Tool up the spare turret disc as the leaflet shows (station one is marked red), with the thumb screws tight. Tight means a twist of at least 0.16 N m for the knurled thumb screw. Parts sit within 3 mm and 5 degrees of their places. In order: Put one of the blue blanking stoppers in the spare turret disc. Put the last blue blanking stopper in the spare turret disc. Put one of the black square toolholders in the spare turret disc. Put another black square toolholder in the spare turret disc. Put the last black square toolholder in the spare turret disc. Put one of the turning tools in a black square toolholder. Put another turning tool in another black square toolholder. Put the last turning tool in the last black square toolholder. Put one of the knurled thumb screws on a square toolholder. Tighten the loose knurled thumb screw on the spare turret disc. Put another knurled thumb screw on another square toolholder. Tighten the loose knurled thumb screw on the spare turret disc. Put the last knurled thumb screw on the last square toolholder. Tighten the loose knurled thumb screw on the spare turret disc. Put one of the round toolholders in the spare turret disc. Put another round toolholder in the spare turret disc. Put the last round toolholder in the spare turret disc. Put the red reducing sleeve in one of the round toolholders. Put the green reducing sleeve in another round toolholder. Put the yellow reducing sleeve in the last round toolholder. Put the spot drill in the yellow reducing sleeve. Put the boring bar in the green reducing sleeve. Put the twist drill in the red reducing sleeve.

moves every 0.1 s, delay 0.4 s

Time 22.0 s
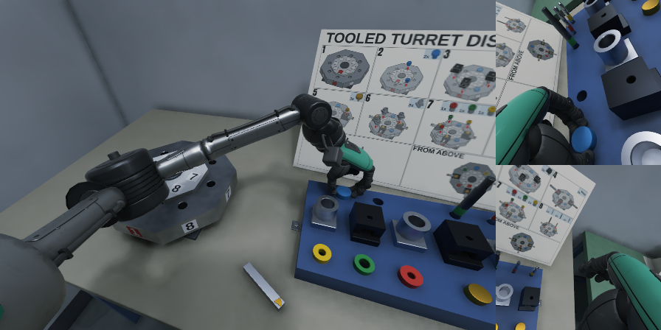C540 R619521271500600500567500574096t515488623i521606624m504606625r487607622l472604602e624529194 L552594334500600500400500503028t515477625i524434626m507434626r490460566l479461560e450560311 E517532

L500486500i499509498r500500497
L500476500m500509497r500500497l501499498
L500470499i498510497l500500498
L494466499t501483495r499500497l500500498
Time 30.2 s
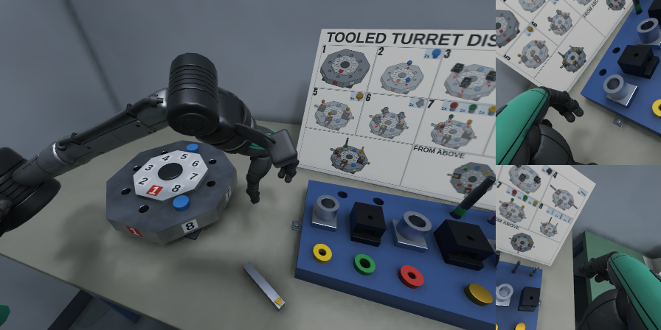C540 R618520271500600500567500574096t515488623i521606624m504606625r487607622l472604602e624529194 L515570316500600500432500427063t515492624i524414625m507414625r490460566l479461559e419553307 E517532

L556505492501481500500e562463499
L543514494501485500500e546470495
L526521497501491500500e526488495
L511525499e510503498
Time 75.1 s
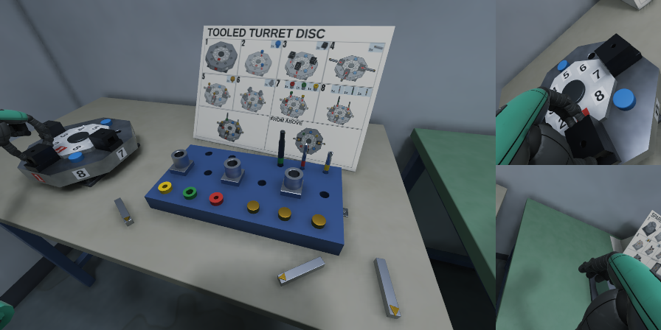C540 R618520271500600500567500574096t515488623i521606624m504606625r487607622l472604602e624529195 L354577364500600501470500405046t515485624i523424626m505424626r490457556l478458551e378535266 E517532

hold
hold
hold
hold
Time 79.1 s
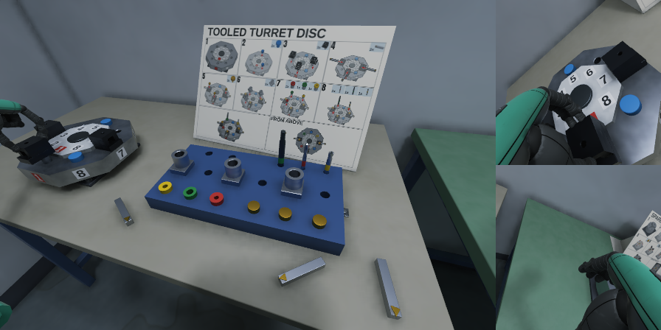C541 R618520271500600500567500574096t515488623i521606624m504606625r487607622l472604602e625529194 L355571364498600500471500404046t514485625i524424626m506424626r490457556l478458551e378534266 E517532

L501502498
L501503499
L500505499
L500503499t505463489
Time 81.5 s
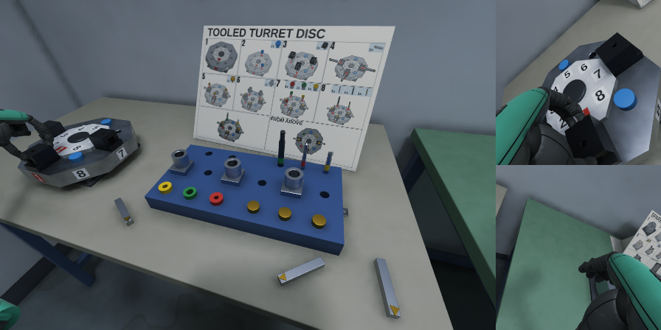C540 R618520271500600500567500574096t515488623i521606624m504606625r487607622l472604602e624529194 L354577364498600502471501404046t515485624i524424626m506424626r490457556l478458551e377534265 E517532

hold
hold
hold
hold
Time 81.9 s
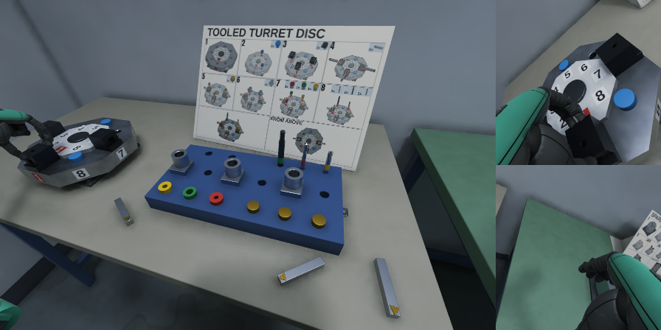C541 R618520271500600500567500574096t515488623i521606624m504606625r487607622l472604602e624529194 L355576364498600501471501404046t515485624i524424626m506424626r490457556l478458551e378534265 E517532

L501500499
L501501499
L501503499
L500505500
L500506500
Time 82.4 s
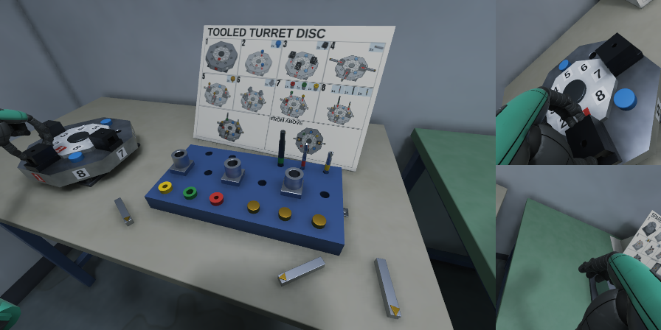C540 R618520271500600500567500574096t515488623i521606624m504606625r487607622l472604602e624529194 L354577364498600502471501404046t515485624i524424626m506424626r490457556l478458551e378534265 E517532

L500508500
hold
L499498501500500500500
L500498500
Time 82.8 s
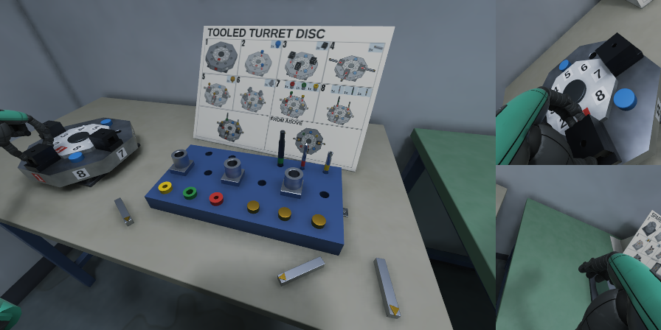C540 R618520271500600500567500574096t515488623i521606624m504606625r487607622l472604602e624529195 L354577364498600502471501404046t515485624i524424626m506424626r490457556l478458551e377534265 E517532

L500499500
hold
hold
hold
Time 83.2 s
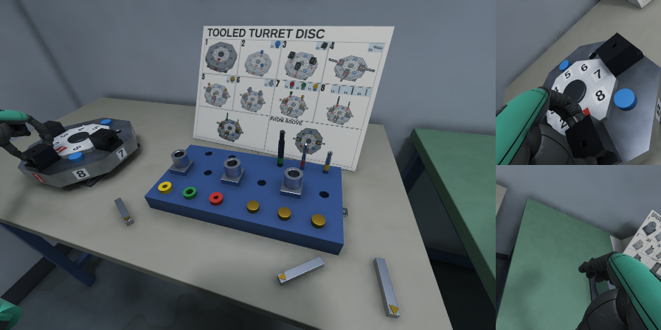C540 R618520271500600500567500574096t515488623i521606624m504606625r487607622l472604602e624529194 L354576364498600502471501404046t515485624i524424626m506424626r490457556l478458551e378534264 E517532

L501487499499500499500
L500474499
L500465500
L501466499
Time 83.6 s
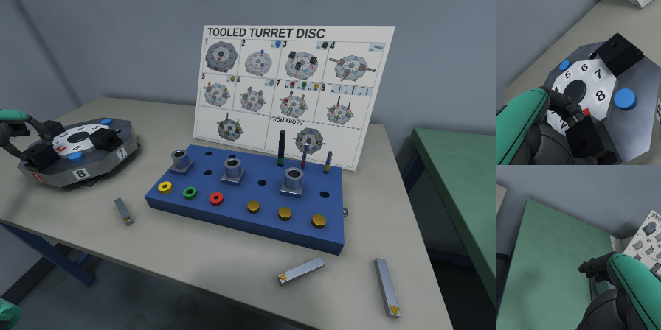C540 R618520271500600500567500574096t515488623i521606624m504606625r487607622l472604602e624529194 L354577364498600502471502404046t515485624i524424626m506424626r490457556l478458551e377534264 E517532

L502476499
hold
Lt502463489m500518494
hold
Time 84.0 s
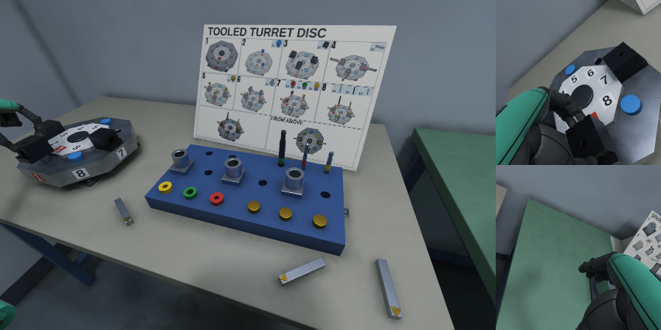C541 R618520271500600500567500574096t515488623i521606624m504606625r487607622l472604602e625529194 L354567364499600501471501404046t516485624i524424626m506424626r490457556l478458551e379534266 E517532

hold
hold
hold
L501498499500501500500
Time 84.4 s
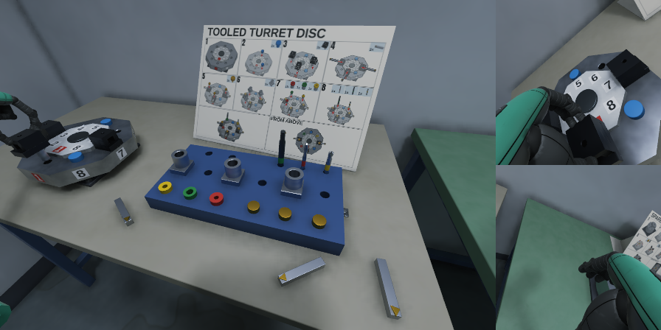C541 R618520271500600500567500574096t515488623i521606624m504606625r487607622l472604602e625529194 L354565364499600501471501404046t515485624i524424626m507424626r490457556l478458551e379534267 E517532

L501501499499501501500
L502503499
L502502499
L501501499
L501501499
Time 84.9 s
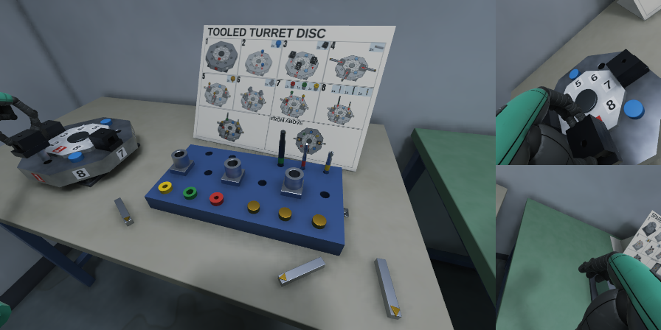C541 R618520271500600500567500574096t515488623i521606624m504606625r487607622l472604602e624529194 L354566364499600501470500405046t515485624i525424626m507424626r490457556l478458551e379534267 E517532

L501502498
L501502499
L501502499
L501501499
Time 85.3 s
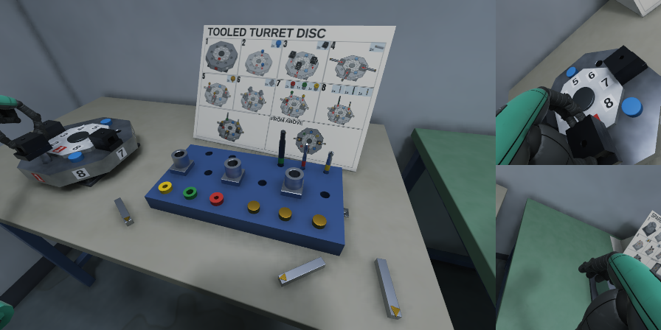C540 R618520271500600500567500574096t515488623i521606624m504606625r487607622l472604602e624529194 L354568364498600500470500405046t515485624i525424626m507424626r490457556l478458551e379534267 E517532

L501501498
L501501498
L501502498
L501502498
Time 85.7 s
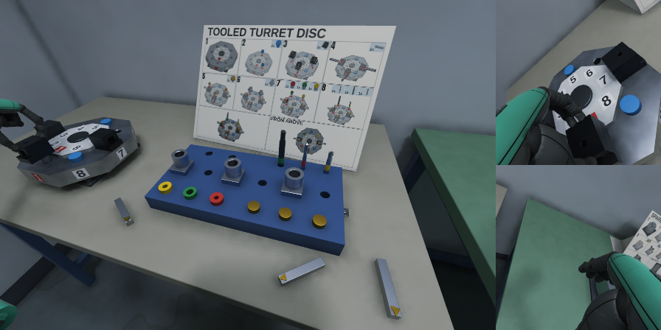C541 R618520271500600500567500574096t515488623i521606624m504606625r487607622l472604602e625529194 L355571364498600500470500405046t515485624i525424626m507424626r490457556l478458551e379534266 E517532

L501502498
L501502498
L501502499
L501502499
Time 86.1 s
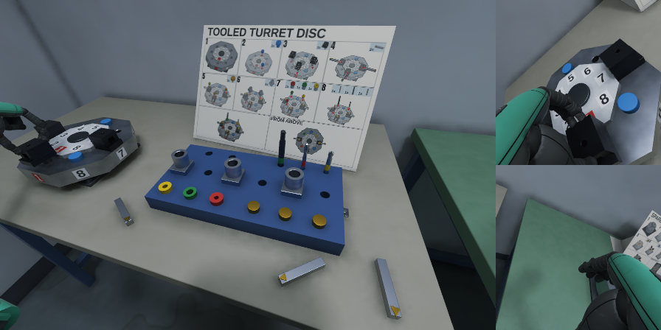C541 R618520271500600500567500574096t515488623i521606624m504606625r487607622l472604602e625529194 L355573364498600500470500405046t515485624i525424626m507424626r490457556l478458551e378534266 E517532

L501501499
L501501498
L501501498t504463489
L501502499
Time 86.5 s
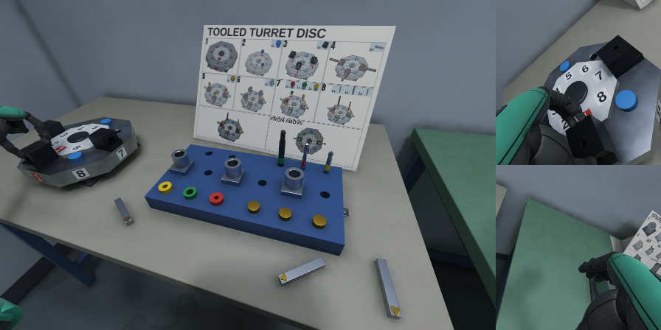C541 R618520271500600500567500574096t515488623i521606624m504606625r487607622l472604602e625529194 L354575364498600500470500405046t515485624i525424626m507424626r490457556l478458551e378534265 E517532

L501504499
L501506499
hold
L500497500
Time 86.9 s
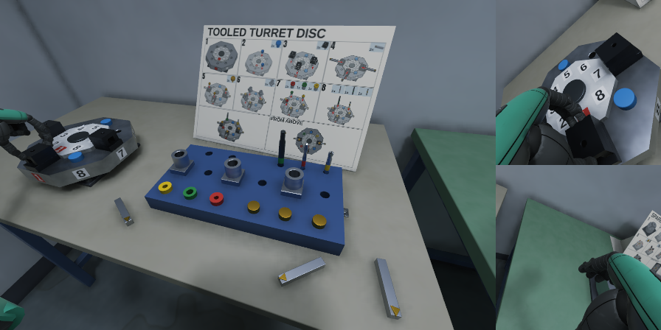C540 R618520271500600500567500574096t515488623i521606624m504606625r487607622l472604602e624529194 L354577364498600501470501405046t515485624i525424626m507424626r490457556l478458551e378534265 E517532

hold
hold
hold
hold
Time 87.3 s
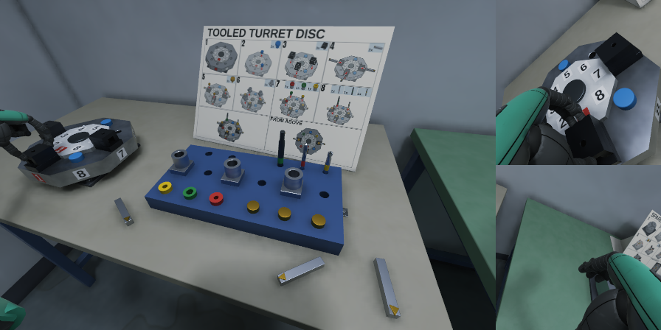C540 R618520271500600500567500574096t515488623i521606624m504606625r487607622l472604602e624529194 L354577364498600501470500405046t515485624i524424626m507424626r490457556l478458551e378534265 E517532

hold
L501499499
L501500498
L501502498
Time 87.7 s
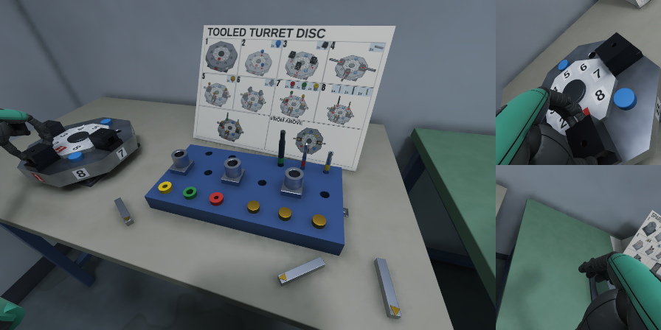C540 R618520271500600500567500574096t515488623i521606624m504606625r487607622l472604602e624529194 L354576364498600501470500405046t515485624i525424626m507424626r490457556l478458551e378534265 E517532

L501504498
L501505498
hold
L500497500499500500500
hold
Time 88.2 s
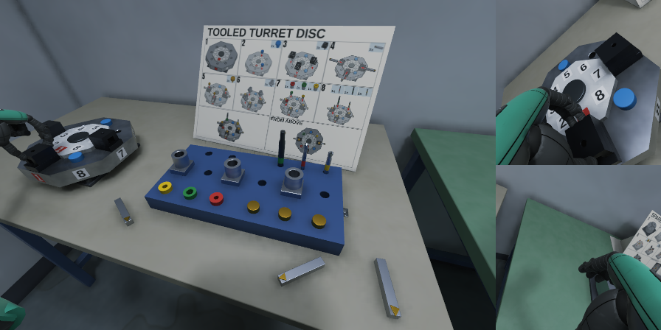C540 R618520271500600500567500574096t515488623i521606624m504606625r487607622l472604602e624529194 L354577364498600501470501404046t515485624i524424626m507424626r490457556l478458551e378534265 E517532

hold
hold
hold
hold
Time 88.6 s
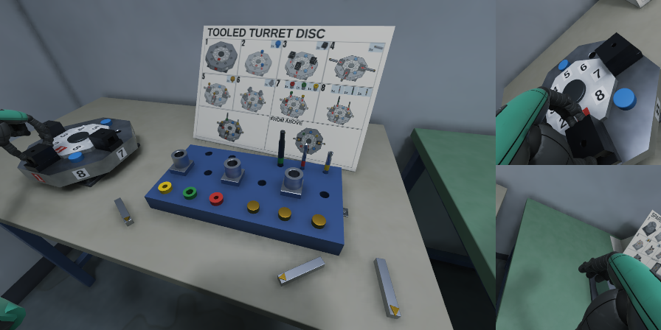C540 R618520271500600500567500574096t515488623i521606624m504606625r487607622l472604602e624529194 L354576364498600501471500404046t515485624i525424626m507424626r490457556l478458551e378534265 E517532

L501498499
L501500499
L501502498t505463489i497519495
L501504498
L501505499
L501505499
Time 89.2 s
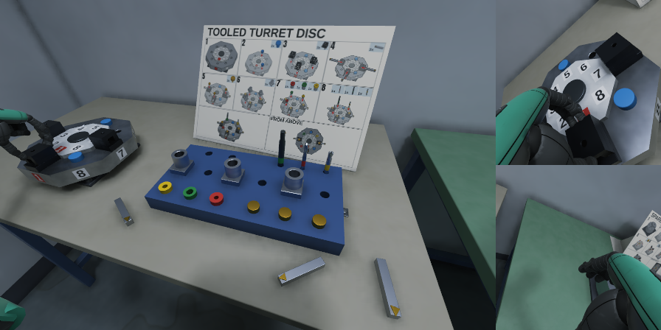C540 R618520271500600500567500574096t515488623i521606624m504606625r487607622l472604602e624529194 L354577364498600501471500404046t515485624i525424626m507424626r490457556l478458551e378534265 E517532

hold
hold
L500492499
L500479499
L500468499
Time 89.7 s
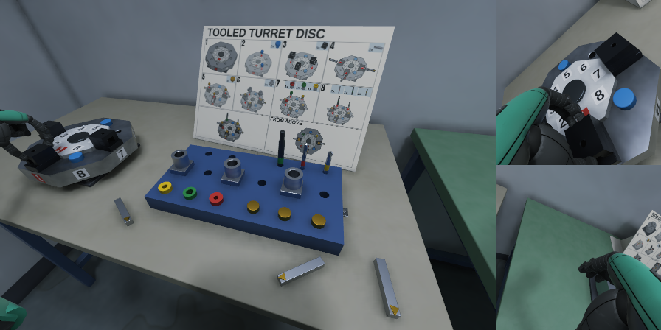C540 R618520271500600500567500574096t515488623i521606624m504606625r487607622l472604602e624529194 L354577364498600502471501404046t515485624i524424625m507424626r490457556l478458551e378534265 E517532

L501464498
L502475498
L502487499
hold
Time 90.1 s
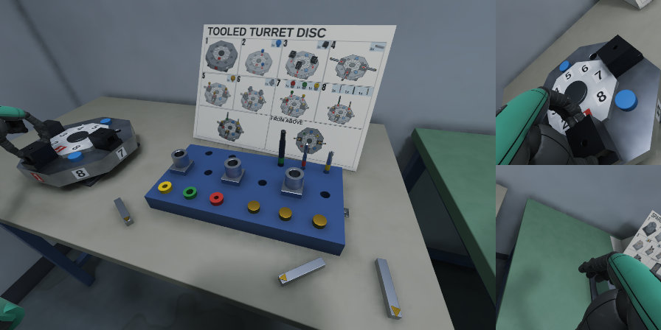C541 R618520271500600500567500574096t515488623i521606624m504606625r487607622l472604602e625529194 L354571363498600500470500404046t517485624i524424625m507424626r490457556l478458551e378534265 E517532

Lt501463489i498519496
hold
L501496498
hold
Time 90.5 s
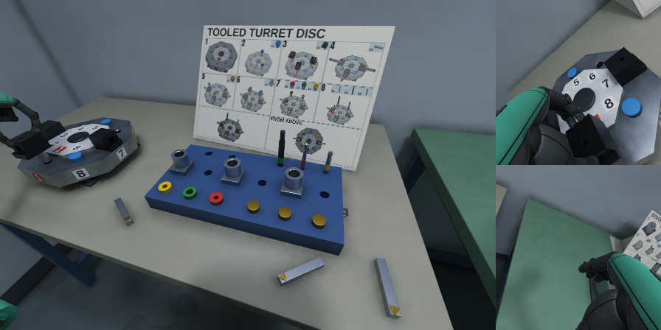C540 R618520271500600500567500574096t515488623i521606624m504606625r487607622l472604602e624529194 L354566364498600500471500404046t518485625i524424625m507425626r490457556l478458551e379534267 E517532

L500498499500502500500
L500500501499503500500
L501502501499503500500
L501502500
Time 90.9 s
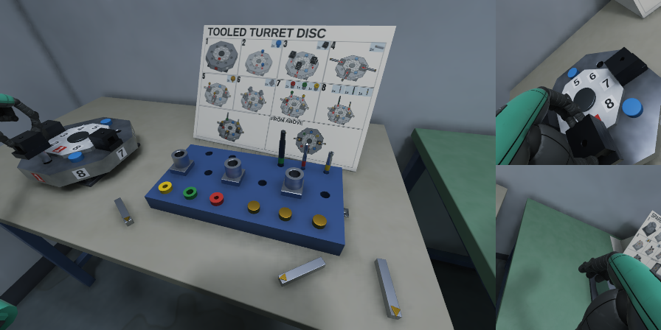C540 R618520271500600500567500574096t515488623i521606624m504606625r487607622l472604602e624529194 L354566364498600501471500404046t517485624i523424625m507424626r490457556l478458551e379534267 E517532

L501502498
L501502498t501463489i499519496
L501502498
L501502499
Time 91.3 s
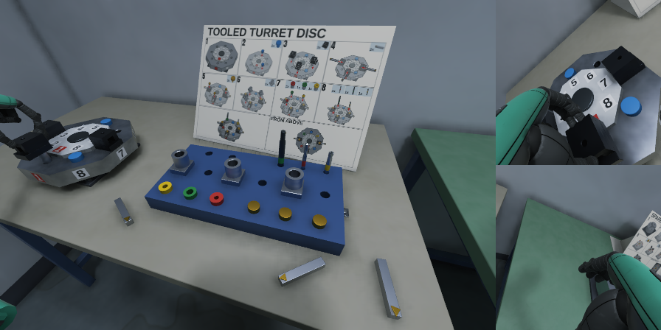C541 R618520271500600500567500574096t515488623i521606624m504606625r487607622l472604602e625529194 L354568364498600500467499406046t516485624i523424625m507424626r490457556l478458551e379535269 E517532

L501502499
L501502498
L501502498
L501502498
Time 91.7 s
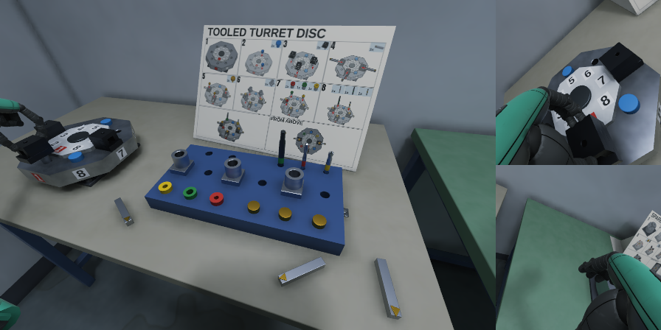C541 R618520271500600500567500574096t515488623i521606624m504606625r487607622l472604602e625529194 L354570364498600500467499406046t515485624i525424626m507424626r490457556l478458551e379535268 E517532

L501502498
L501502498
L501503498500500500500
L500505499
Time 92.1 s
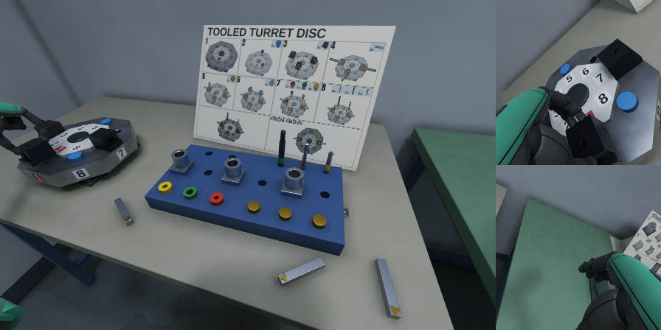C541 R618520271500600500567500574096t515488623i521606624m504606625r487607622l472604602e624529194 L354573364498600500467499405046t515485624i525424626m507424626r490457556l478458551e379535267 E517532

L500506500
L500508500
L499498500499500500500
L499497501
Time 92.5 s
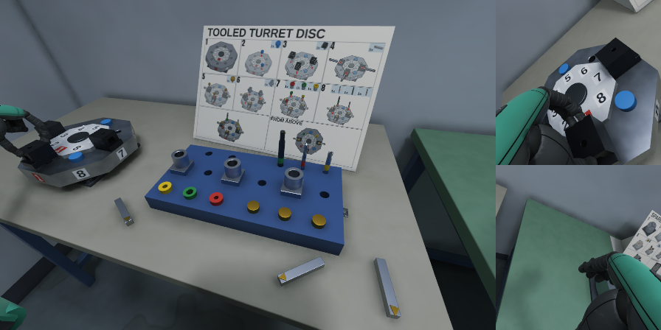C540 R618520271500600500567500574096t515488623i521606624m504606625r487607622l472604602e624529195 L354574364498600501467500405046t515485624i525424626m507424626r490457556l478458551e378534267 E517532

hold
hold
hold
hold
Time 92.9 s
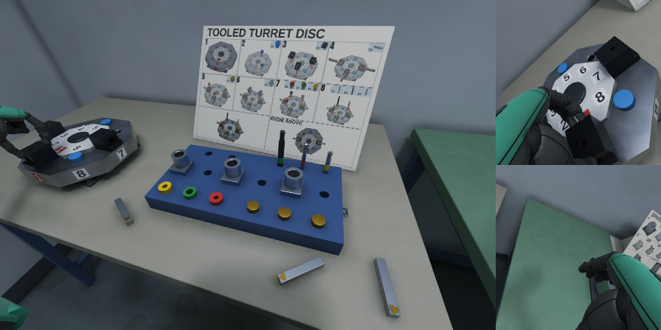C541 R618520271500600500567500574096t515488623i521606624m504606625r487607622l472604602e625529194 L354574364499600500467500405046t515485624i525425626m507425626r490457556l478458551e379534266 E517532

L501496499
L501498499
L501500499
L501502499
L500503499499500500500
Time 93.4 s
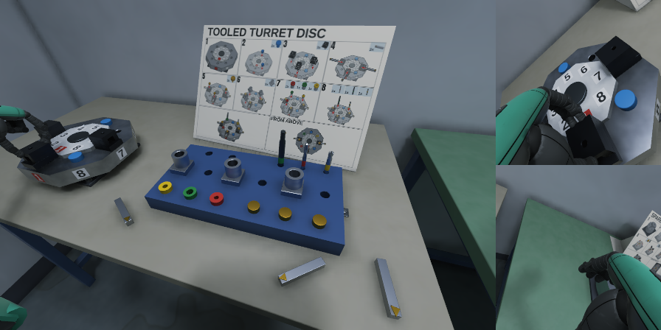C541 R618520271500600500567500574096t515488623i521606624m504606625r487607622l472604602e625529194 L354574364499600500468500405046t516485624i525425626m507425626r490457556l478458551e379534267 E517532

L500503499
L501503499
L501504499
L500505499
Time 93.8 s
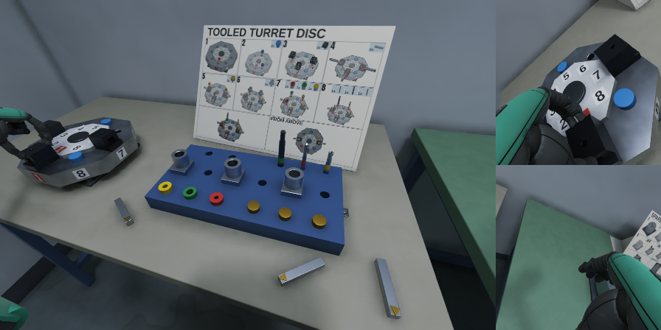C540 R618520271500600500567500574096t515488623i521606624m504606625r487607622l472604602e624529194 L354576364499600500468500405046t516485624i525424626m507424626r490457556l478458551e379535267 E517532

L500497500
hold
hold
hold
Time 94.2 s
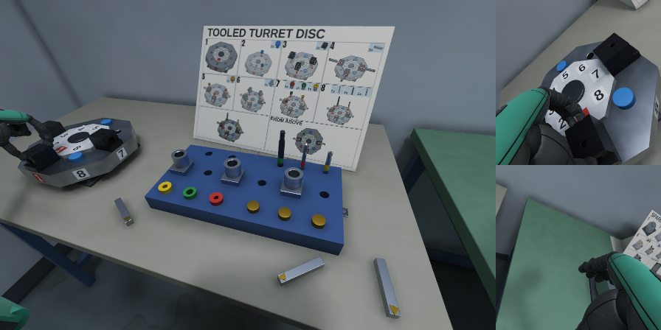C540 R618520271500600500567500574096t515488623i521606624m504606625r487607622l472604602e624529195 L354577364499600501468500405046t515485624i525424626m507424625r490457556l478458551e378535267 E517532

hold
hold
L500498499
L500500499
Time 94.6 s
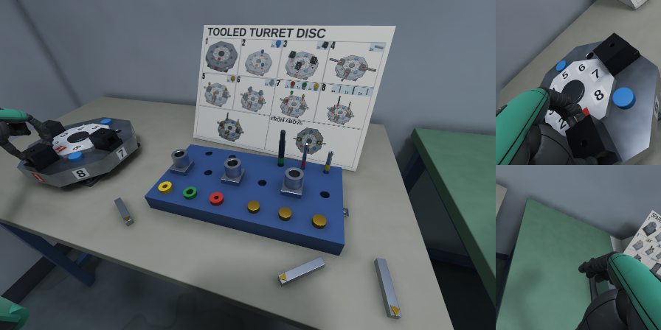C540 R618520271500600500567500574096t515488623i521606624m504606625r487607622l472604602e624529194 L354576364499600500468499405046t515485624i525425626m507424625r490457556l478458551e379535267 E517532

L500502499
L500504499
L500505499
L499507500499501501500
L499508500
L499498500500500500500
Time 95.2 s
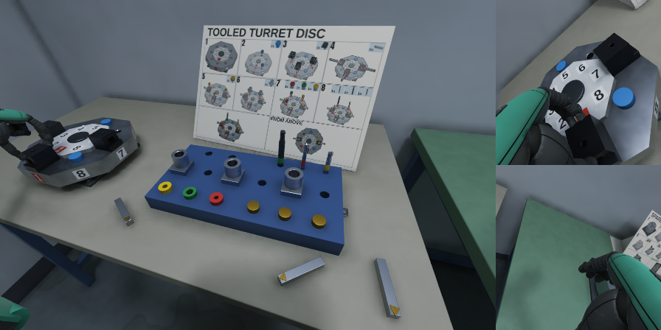C540 R618520271500600500567500574096t515488623i521606624m504606625r487607622l472604602e624529194 L354577364499600500468500405046t515485624i525425626m507424625r490457556l478458551e378535267 E517532

L500498500499500500500
hold
hold
hold
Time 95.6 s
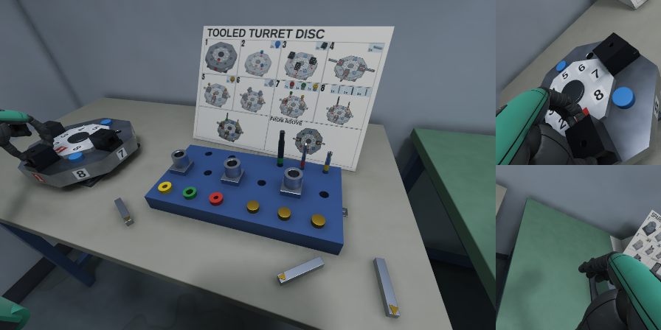C540 R618520271500600500567500574096t515488623i521606624m504606625r487607622l472604602e624529195 L354577365498600501467500405046t515485624i525425626m507424625r490457556l478458551e378535267 E517532

hold
L500486499
L500473499499501500500
L500463500
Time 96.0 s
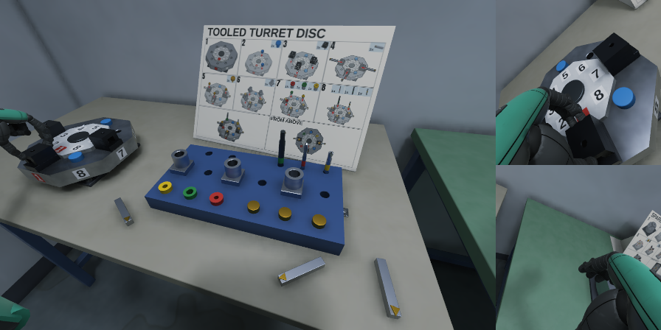C540 R618520271500600500567500574096t515488623i521606624m504606625r487607622l472604602e624529194 L354576364498600500468500405046t515485624i525425626m507424625r490457556l478458551e378535267 E517532

L502464499500500500500
L502476497
L502488498t504463489i498518496m498519494
hold
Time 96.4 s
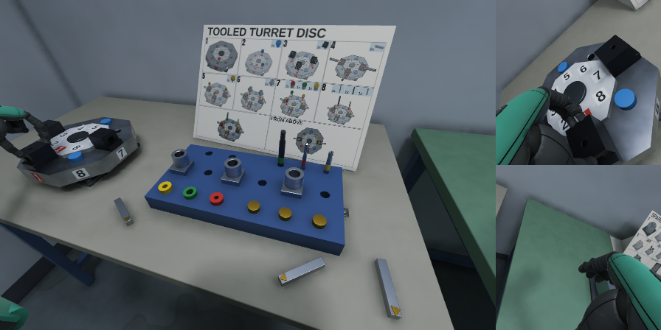C541 R618520271500600500567500574096t515488623i521606624m504606625r487607622l472604602e625529194 L354572364498600499467499406046t515485624i525424626m507424626r490457556l478458551e380535268 E517532

hold
hold
hold
hold
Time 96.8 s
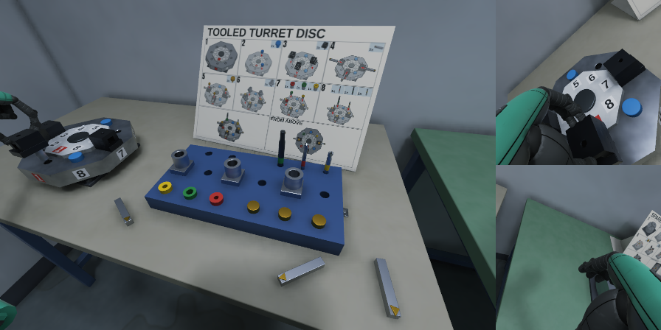C540 R618520271500600500567500574096t515488623i521606624m504606625r487607622l472604602e624529194 L354564364498600499467499406046t515485624i525424626m506424626r490457556l478458551e380535270 E517532

L502498499500498500500
L502501499500497499500
L502502499500497499500
L502502499
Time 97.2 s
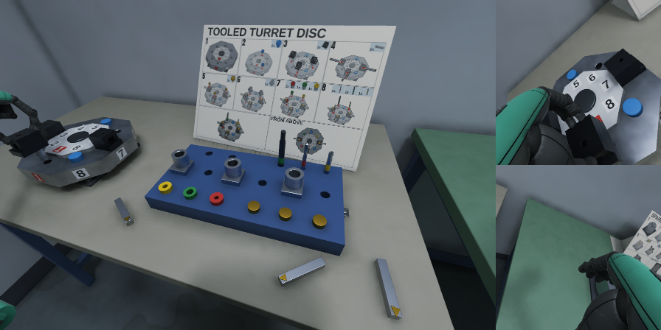C541 R618520271500600500567500574096t515488623i521606624m504606625r487607622l472604602e624529194 L354564364498600499467499406046t515485624i525424626m506424626r490457556l478458551e380535270 E517532

L502502499
L501502498
L501502498
L501502499
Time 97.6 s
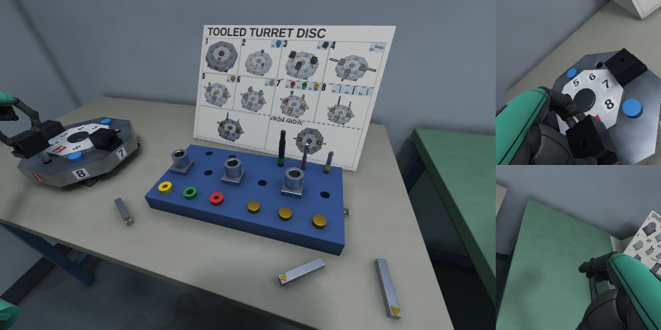C541 R618520271500600500567500574096t515488623i521606624m504606625r487607622l472604602e625529194 L355566364499600499470499404046t515485624i525424626m506424626r490457556l478458551e379535268 E517532

L501502499
L501502498
L501502498
L501502498
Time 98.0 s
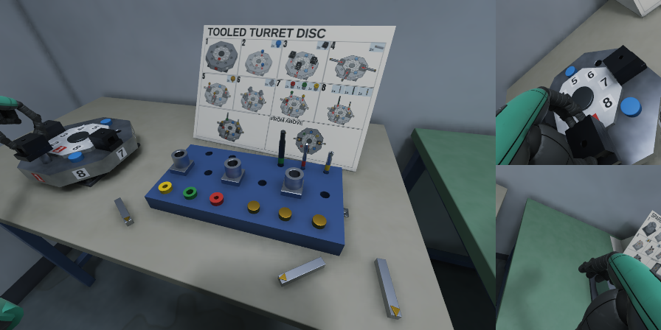C541 R618520271500600500567500574096t515488623i521606624m504606625r487607622l472604602e624529194 L355569364499600499471499404046t515485624i525424626m506424626r490457556l478458551e379534268 E517532

L501502498
L501502498
L501502498
L501502498
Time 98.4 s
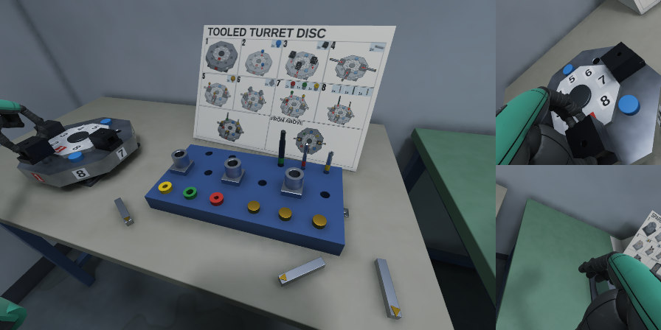C541 R618520271500600500567500574096t515488623i521606624m504606625r487607622l472604602e624529194 L355571364499600499470499404046t515485624i525424626m506424626r490457556l478458551e379534267 E517532

L501501498
L501501499
L501502499
L501503499
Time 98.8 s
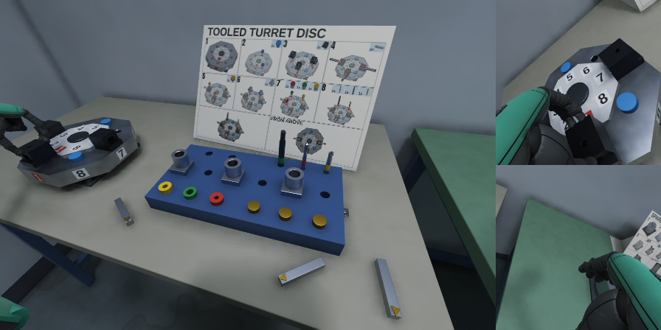C541 R618520271500600500567500574096t515488623i521606624m504606625r487607622l472604602e625529194 L355574364499600499471499404046t515485624i525424626m506424626r490457556l478458551e378534266 E517532

L501502498
L501502498
L501504499500500500500
L501506499
